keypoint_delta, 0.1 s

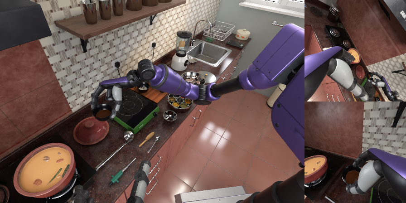R -251 686 617, -33 80 -50, -85 -3 52, 96, tips 26 18 218, 41 142 219, 11 139 219, -18 75 98, -39 73 89. L -93 460 156, -11 27 96, 89 -40 21, 168, tips 26 18 216, 37 -182 218, 7 -183 219, -22 -184 213, -49 -181 180. Camera 1777, 3 70 71, 100 -4 0

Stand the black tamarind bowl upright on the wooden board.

R537514538480500509513505505t501518499i499488499m500494499r500500500l501499500 L500500500500500500500500499
